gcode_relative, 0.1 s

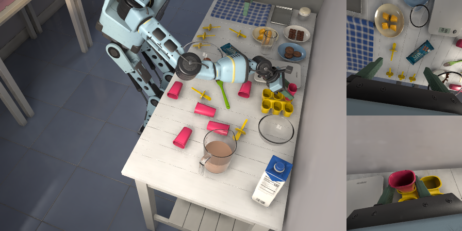R 771 -179 62, 75 14 -64, 18 -98 0, 50. L 475 151 226, 0 0 -100, 0 -100 0, 110. Base. Camera 614 -1196 1057, -23 56 -79, 93 36 -1

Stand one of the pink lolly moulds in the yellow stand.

T1 G91 G1 X0.0 Y0.0 Z0.0 A0.0 B0.0 C0.0 S64.6
